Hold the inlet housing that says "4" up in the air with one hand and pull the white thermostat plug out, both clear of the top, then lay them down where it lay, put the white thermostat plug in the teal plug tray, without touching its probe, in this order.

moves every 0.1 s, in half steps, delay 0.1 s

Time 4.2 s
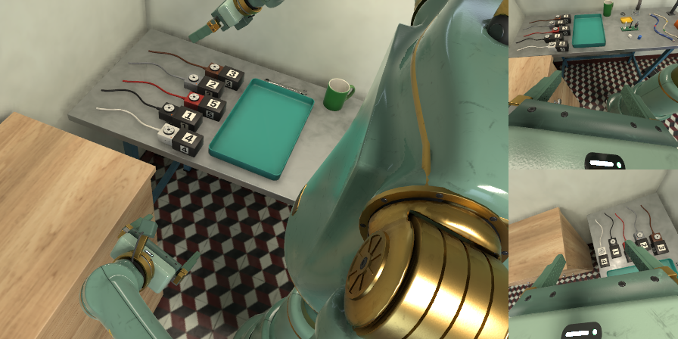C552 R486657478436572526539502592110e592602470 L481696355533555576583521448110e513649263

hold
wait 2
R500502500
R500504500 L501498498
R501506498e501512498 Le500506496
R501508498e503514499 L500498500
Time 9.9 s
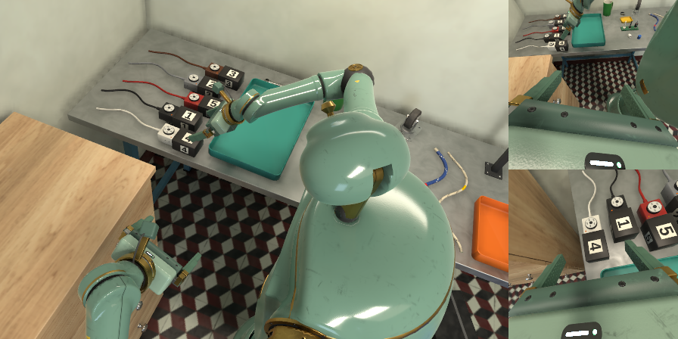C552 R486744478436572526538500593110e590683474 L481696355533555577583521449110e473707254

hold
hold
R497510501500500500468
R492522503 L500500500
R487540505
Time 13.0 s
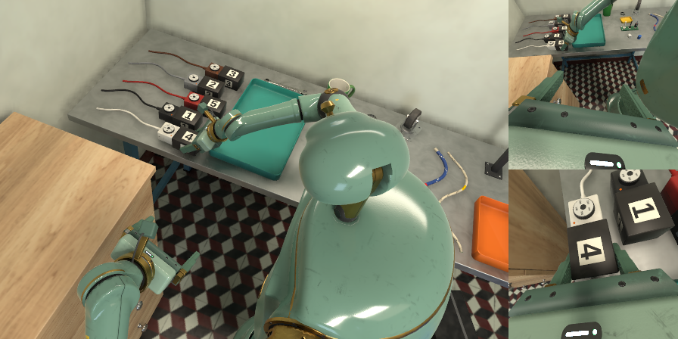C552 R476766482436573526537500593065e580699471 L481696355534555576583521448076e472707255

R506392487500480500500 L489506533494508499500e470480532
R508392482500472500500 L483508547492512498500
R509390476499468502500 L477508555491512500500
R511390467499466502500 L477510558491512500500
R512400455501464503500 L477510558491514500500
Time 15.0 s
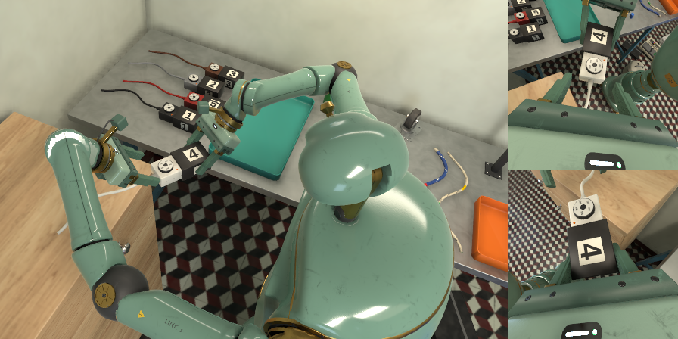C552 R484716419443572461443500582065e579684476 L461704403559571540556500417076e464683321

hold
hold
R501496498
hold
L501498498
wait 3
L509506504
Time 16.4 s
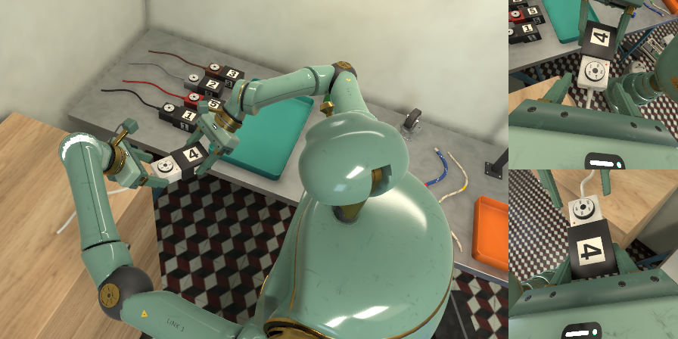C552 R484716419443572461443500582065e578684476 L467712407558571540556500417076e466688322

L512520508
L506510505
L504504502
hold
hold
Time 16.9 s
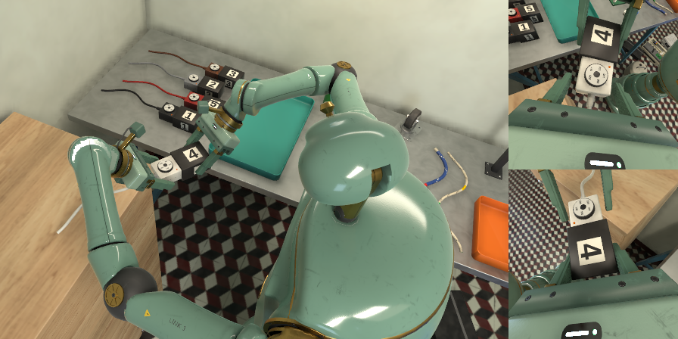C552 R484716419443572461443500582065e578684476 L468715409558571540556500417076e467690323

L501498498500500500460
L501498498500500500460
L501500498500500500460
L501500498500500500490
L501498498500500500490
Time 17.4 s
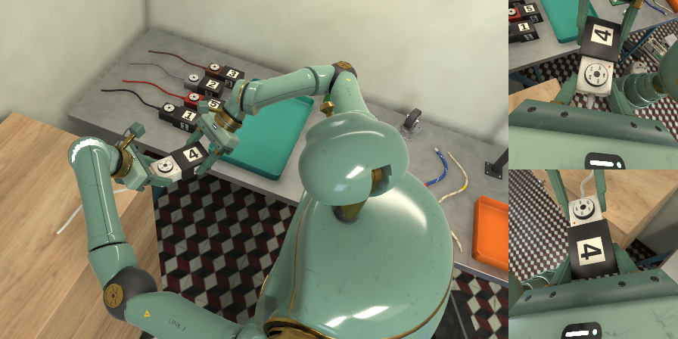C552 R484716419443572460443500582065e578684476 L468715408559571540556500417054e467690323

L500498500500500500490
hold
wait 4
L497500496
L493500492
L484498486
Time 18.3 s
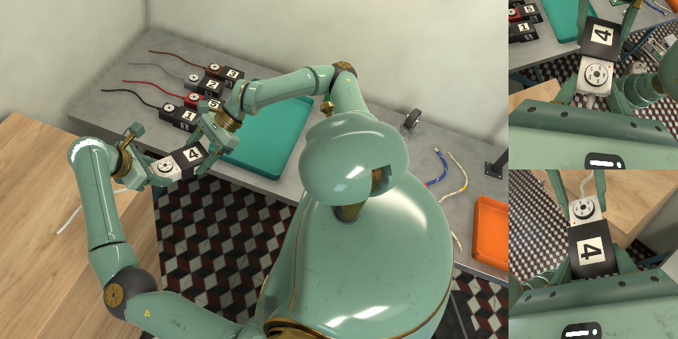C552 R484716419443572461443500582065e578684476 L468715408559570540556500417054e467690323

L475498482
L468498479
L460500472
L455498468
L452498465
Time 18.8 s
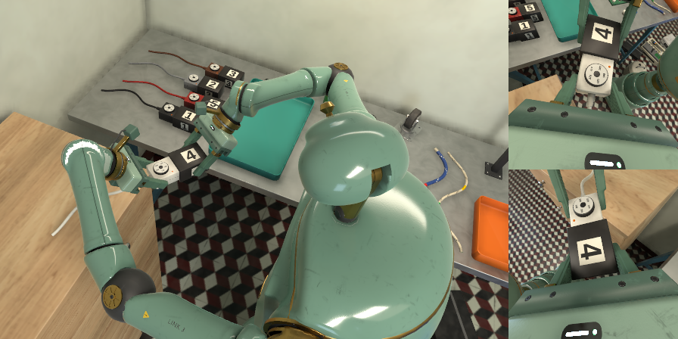C552 R483716418443572461443500582065e577685476 L465715406559570540556500417054e466689321

L447498462
L440498459498498504500
L449496463
L461498471
L470498479
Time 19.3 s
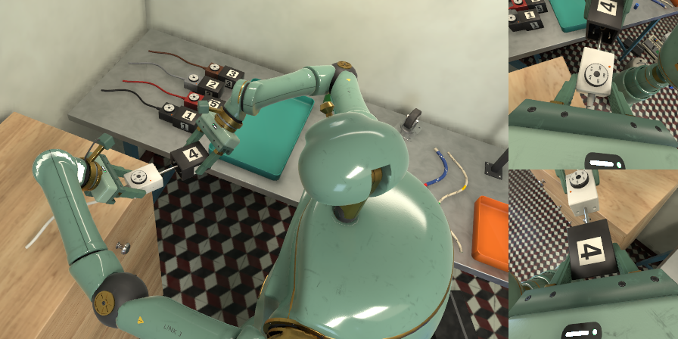C552 R484716419443572461443500582065e579684476 L452715397558571540557500418054e464686318

R501498498 L480498486
hold
L499498497
hold
hold
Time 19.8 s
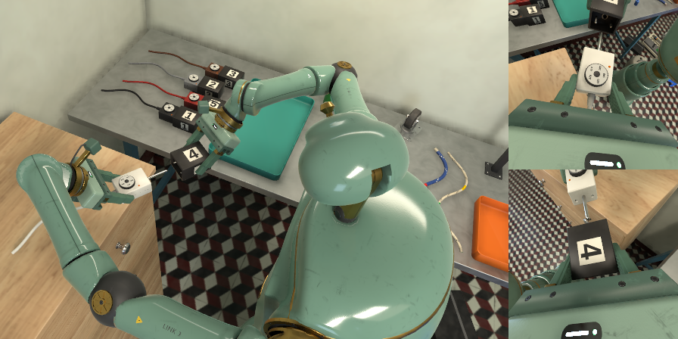C552 R484716419443572460443500582065e579684476 L448715395558571540557500418054e463684318

hold
R500498515500506500500
R499500535500512500500
R498500561500518500500
R495502586500526500500
R493502600500530500500
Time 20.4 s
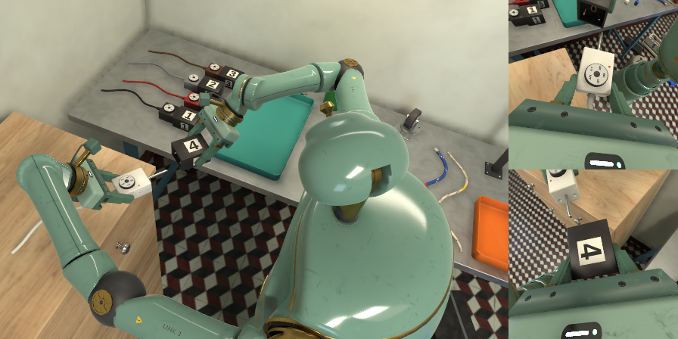C552 R483716431438572468455500589065e584680476 L448715395558571540557500418054e463684318

R493502605502532501500
R495506606502534501500
R495510601500534500500
R495518597500534500500
R494528590502536501500
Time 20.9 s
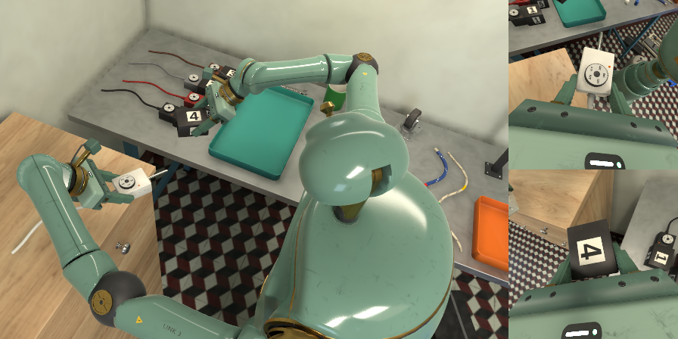C552 R481718457432572486481501598065e590675476 L448715395558571540557500418054e463684318

R492542580502536501500
R492556569500536500500
R490572555500534500500
R489584543502534501500
R489594533502534501500
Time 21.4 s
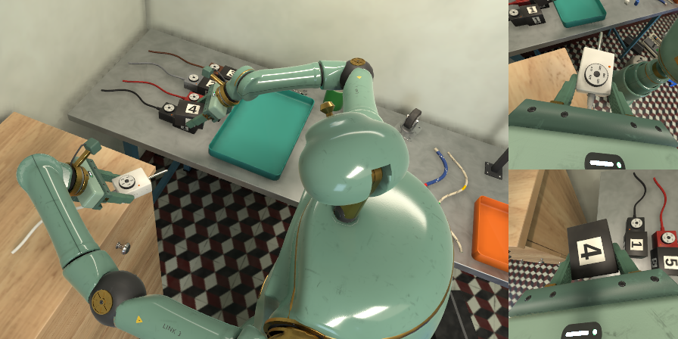C552 R478737477432572511517500599065e587682475 L448715395558571540557500418054e463684318

R490596522502532501500
R491598514500526500500
R495596511500520500500
R497582505502512501500
R501566498502506501500
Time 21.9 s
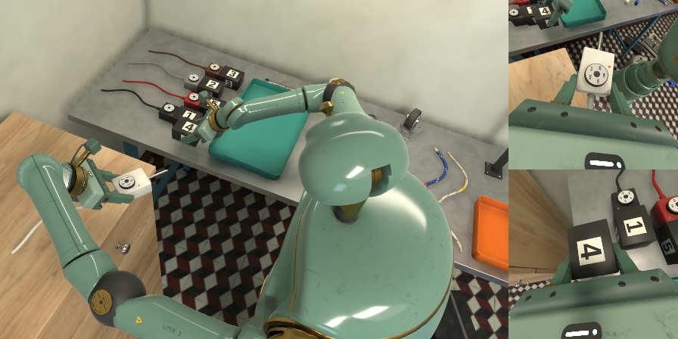C552 R476762482436572526537500593065e580698471 L448715395558571540557500418054e463684318

R502546496
R500530496
R500518496
R501510498500500500513
hold
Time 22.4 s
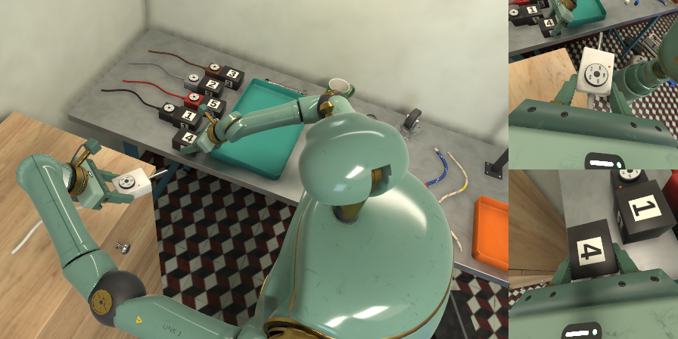C552 R476770482436572527538500592078e579703469 L448715395558571540557500418054e463684318

hold
hold
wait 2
R500484500
R501462498
R502434496500494500500
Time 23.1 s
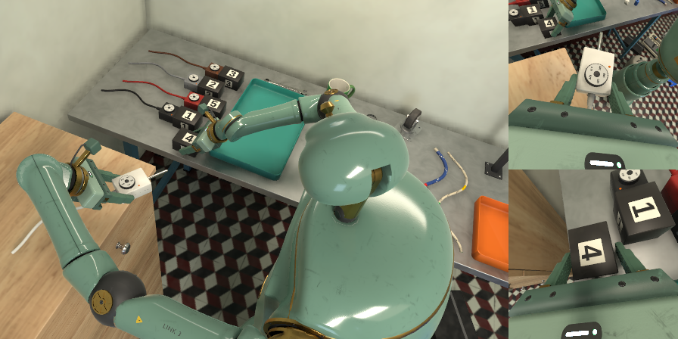C552 R476767482436572527538500592078e579701470 L448715395558571540557500418054e463684318

R503412495501490498500
R505396489499484497500
R506392483499476497500 L503498499
R508388482499472497500 L507498503
R509390480499470497500 L515500507
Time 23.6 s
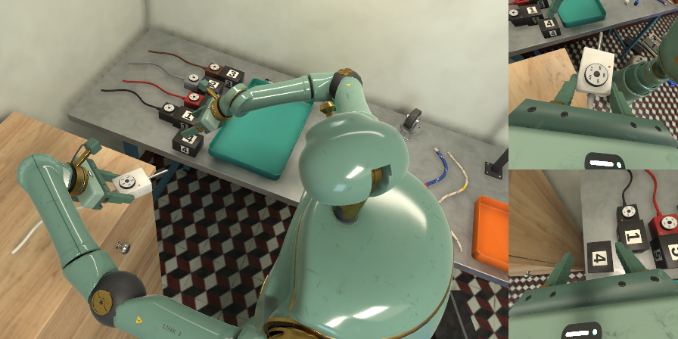C552 R477740479434573516522499598078e585684475 L449715395558571540557500418054e463685318

R507392475500470496500 L525500514
R506394468500468496500 L535500521
R507398452500466496500 L539500525
R506408435499464497500 L543498527
R504428416500462496500 L543500527
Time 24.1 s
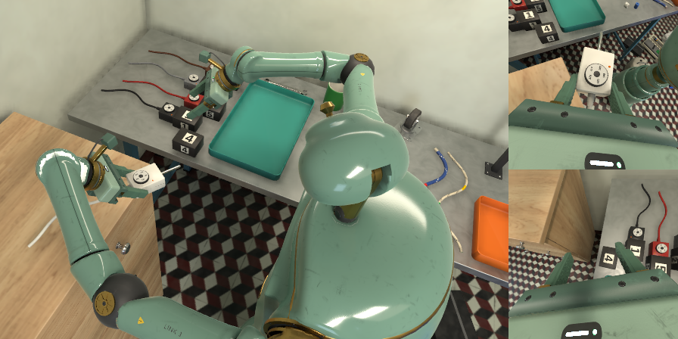C552 R479713468434575496492498600078e588675476 L458715401558571540557500418054e465688319

R502446402500464496500 L542500524500502500500
R500462392500466496500 L539500525
R500478387500468496500 L537498524
R499488383499468497500 L529498518501500498500
R499492383499470497500 L518500508
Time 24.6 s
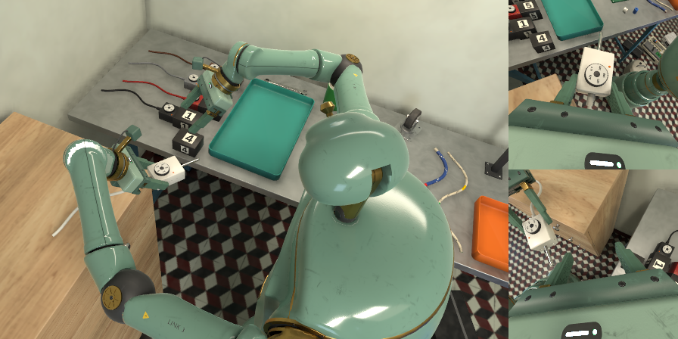C552 R480704440441578477462498592078e578679477 L468715407559571539556500417054e467690322

R500494387499472497500 L509500504
R499496398500474496500
R501496423499480497500e448508493
R501498450498486499500
R502498477
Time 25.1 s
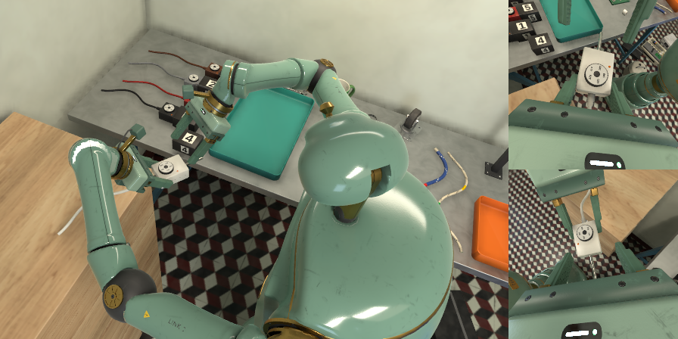C552 R479703416449579466444500583078e563683475 L469716408559571539556499417054e467690322

R502498492
R501498498500500500500
L501498498
R501500498
R498510495
R495520491
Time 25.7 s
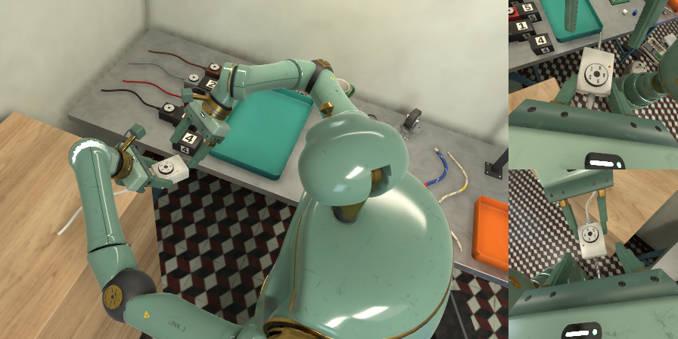C552 R479704415450579465443500582078e562684475 L469716408559571539556500417054e467690322

R490534489
R487542485
R488540488
R491532491
R494522493
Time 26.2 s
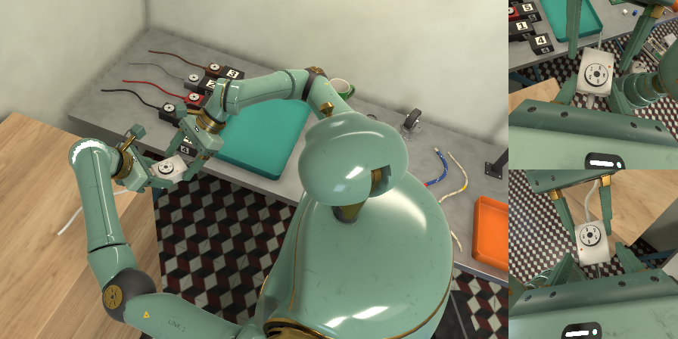C552 R476714412450579465443500582078e560689473 L469716408559571539556500417054e467690322

R498512495
R499504497
R500500500
hold
R502500501500500500460
R501500498500500500460
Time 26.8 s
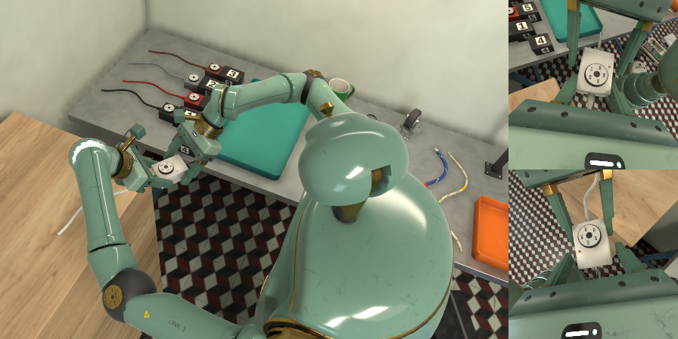C552 R475715412449579465443500582078e559690473 L469716408559571539556500417054e467690322

R501498498500500500460
R502498496500500500490
R502498496500500500490
R501498498500500500490
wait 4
L502498501500500500526
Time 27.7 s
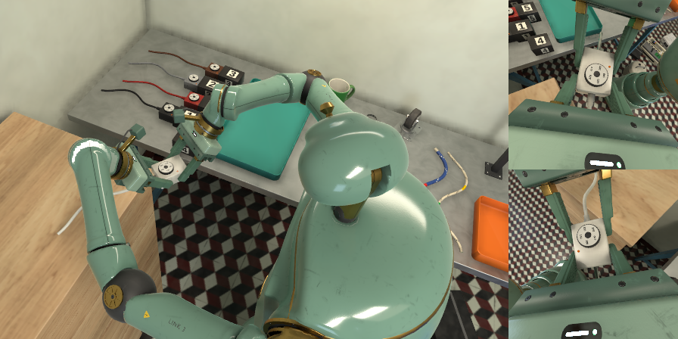C552 R475716412449579465444500583055e559690473 L469715408559570539556500417054e467690322

hold
L500500500
hold
L497496496
R503498499 L493488492
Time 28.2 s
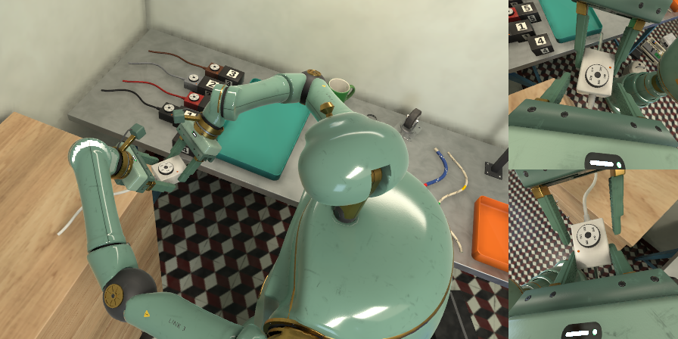C552 R475716411450579465444500583055e559690473 L469715408559570539556499417080e467690322

R500498509500502500500 L484474488
R494498523500506500500 L475460482
R487500547500512500500 L469452477
R481502575499518502500 L467448476
R476502595499524502500 L472454480
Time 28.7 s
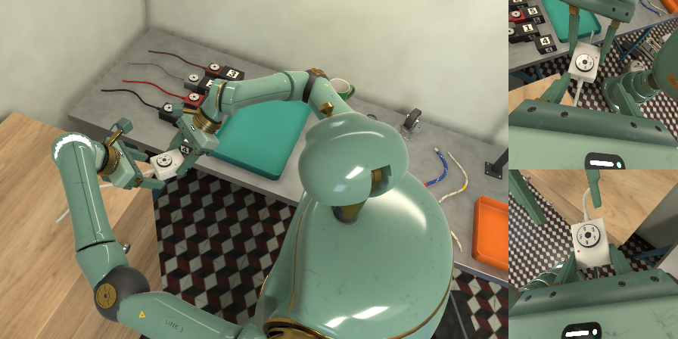C552 R473716419448579469449500586055e561690473 L462706404559570539556500417080e465685321

R473500606500526500500 L480468486
R474502609502528501500 L488482492
R472502608502528501500
R472502608502528501500
R473502611502528501500
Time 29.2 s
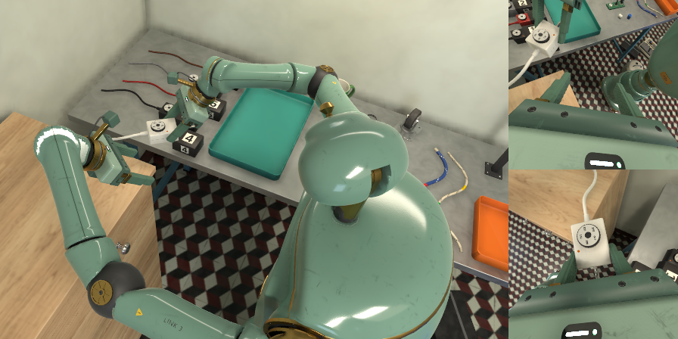C552 R465717451441579484474500597055e567687475 L458700401559570539556500417080e463679320

R472510608502530501500
R469518605502532501500
R468530598501532503500
R467544590501532503500
R468560578502532501500
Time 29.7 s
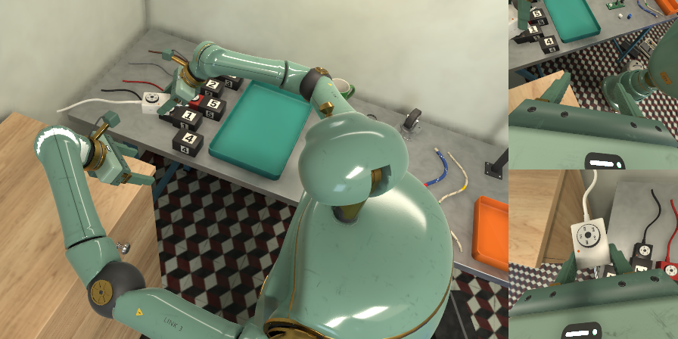C552 R456724479439579501502501600055e561690473 L458700401559570539556500417080e463679320

R469576563502532501500
R469588547502532501500
R472596537502530501500
R474600528502526501500
R477602520502522501500
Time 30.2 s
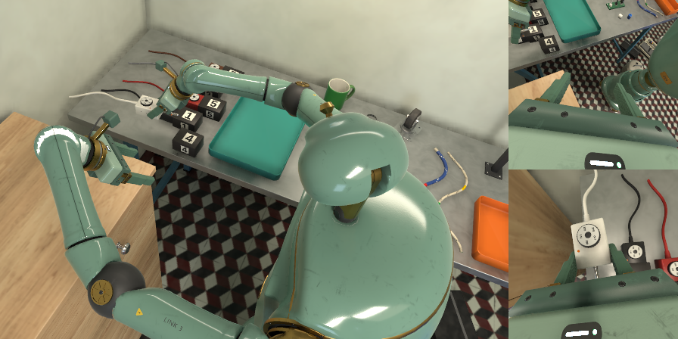C552 R448749492442580517529500596055e551700466 L458700401559570539556500417080e463679320

R485596513502516501500
R493582506502508501500
R498562499
R500542496
R500526496502500501500
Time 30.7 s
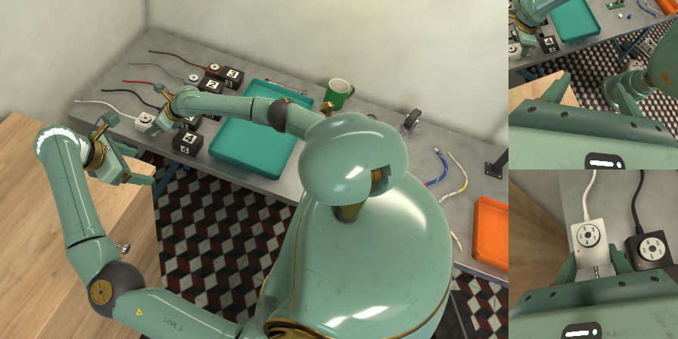C552 R446769494443579522536500593055e544707459 L458700401559570539556499417080e463679320

R499514497
R499506497500500500515
hold
hold
hold
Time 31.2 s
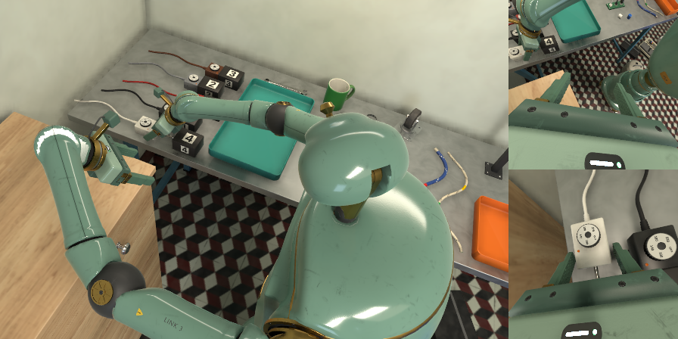C552 R446771494443579523536500593070e543708459 L458700401559570539556499417080e463679320

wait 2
R502498501500500500460
R502500501500500500460
R500500500500500500460
R500498500500500500490
R501490498500500500490
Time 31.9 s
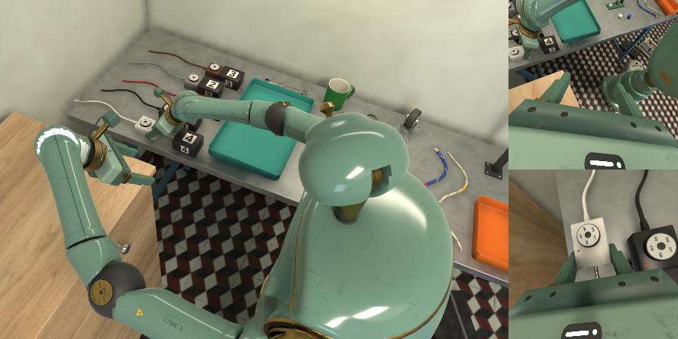C552 R446771494443579522536500593055e543708459 L459700401559570539556500417080e463679320

R501476498500500500490
R500450500
R501420498
R512406499499504502500
R526406497500512500500
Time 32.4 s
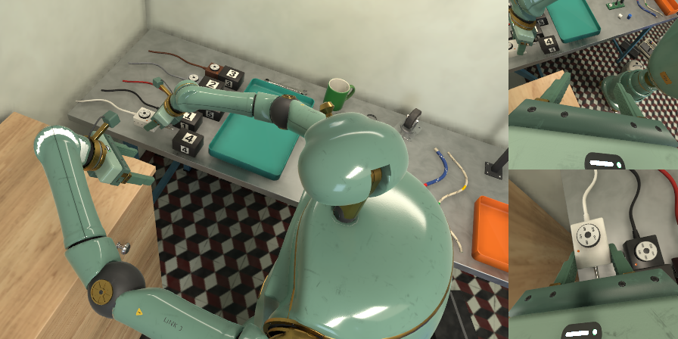C552 R447756494443579523538500593055e548703464 L458700401559570539556499417080e463679320

R546420495500518500500
R565440493500526500500
R581464491500532500500
R591480489500536500500
R598492488500536500500
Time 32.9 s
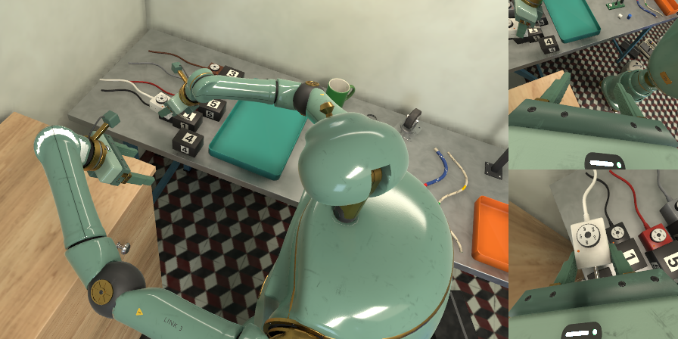C552 R464742492451579537560500580055e564697471 L458700401559570539556499417080e463679320

R605496487500536500500
R607498488498536499500
R610498487499538497500
R608500486501538498500
R608500486501538498500
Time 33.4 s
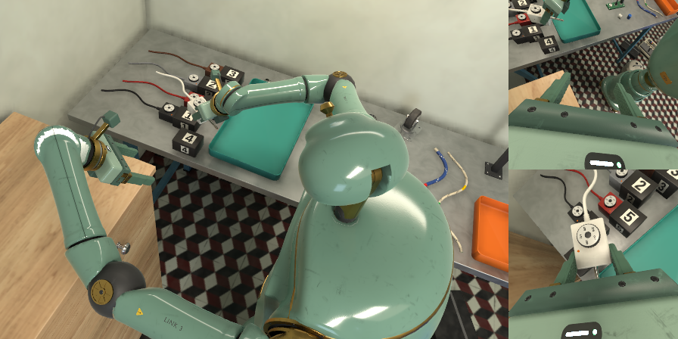C552 R490741489464579550581500559055e579691474 L459700401559570539556499417080e463679320

R611500485501540498500
R608500486499538497500
R605504487498538499500
R599510486500538500500
R592522488501536498500
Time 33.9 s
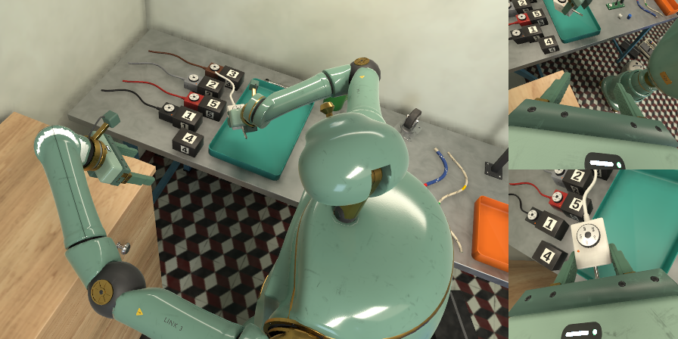C552 R521742485485579560597501524055e594676475 L459700401559570539556499417080e463679320

R587538488501536498500
R571558489501530498500
R553578491501524498500
R534584494500516500500
R517574497500506500500
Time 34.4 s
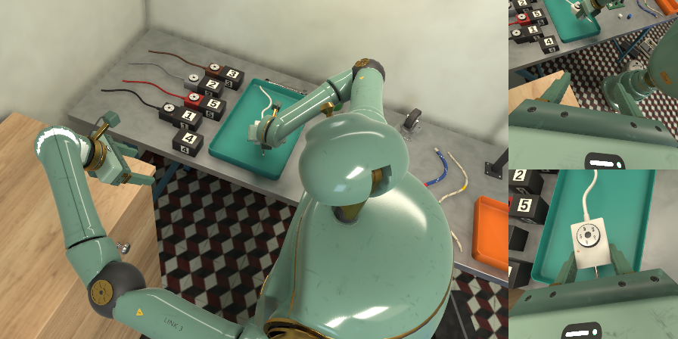C552 R537759482501579562600500499055e595680474 L458700401559570539556499417080e463679320

R507556499
R503538499
R501522498
R501514498
R503508499500500500519
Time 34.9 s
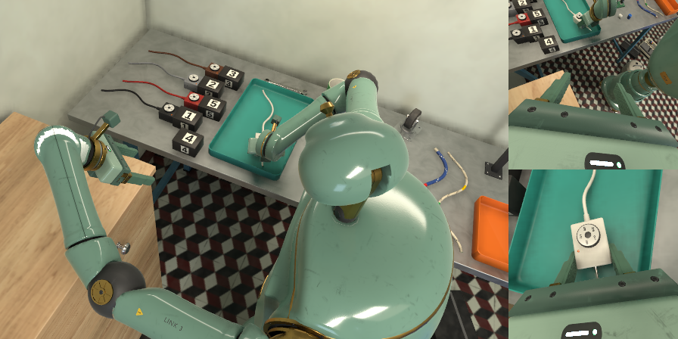C552 R538769482501579562600500499055e593687473 L458700401559570539556500417080e463679320

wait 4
R500498500
hold
hold
R500488496
R501474489
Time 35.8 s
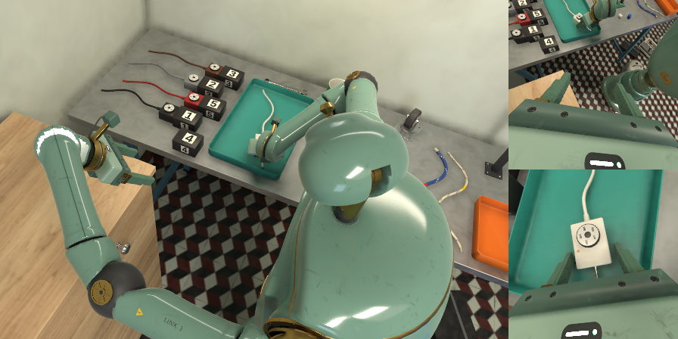C552 R538769482501579562600500499074e593687473 L458700401559570539556499417080e463679320

R501454483
R499436478
R498430475
R500432476
R501448483
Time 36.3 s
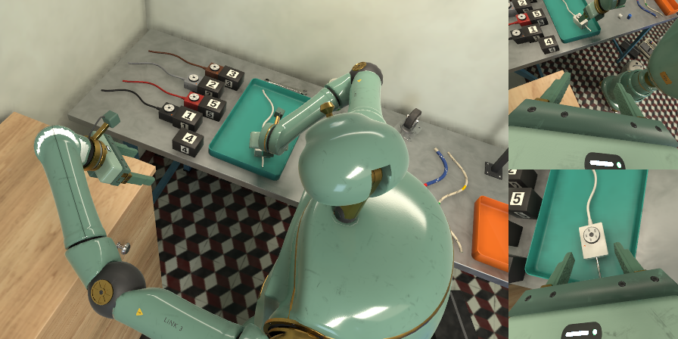C552 R538753476500579562600500499074e595679474 L458700401559570539556499417080e463679320

R501466489
R499484493
hold
hold
hold
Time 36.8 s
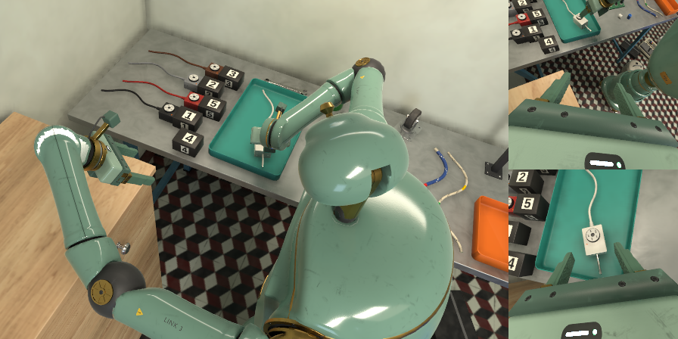C552 R538749475501579562600500499074e595677474 L458700401559570539556499417080e463679320

hold
hold
hold
hold
hold
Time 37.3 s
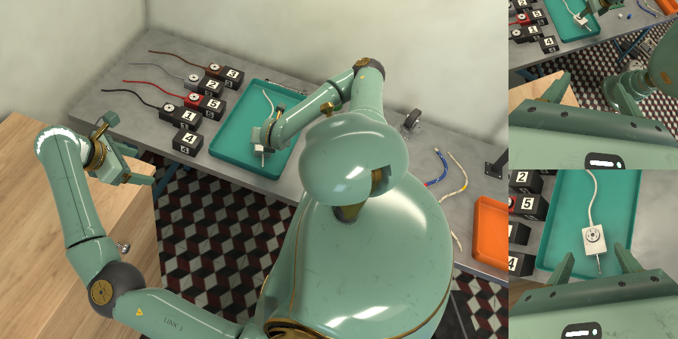C552 R538749475501579562600500499074e595677474 L458700401559570539556500417080e463679320

hold
hold
hold
hold
hold
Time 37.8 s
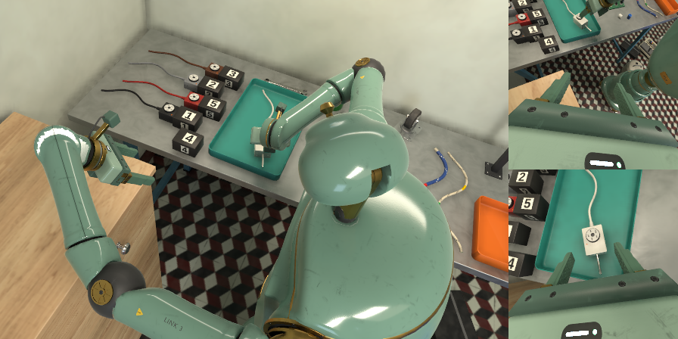C552 R538749475501579562600500499074e595677474 L458700401559570539556500417080e463679320

done
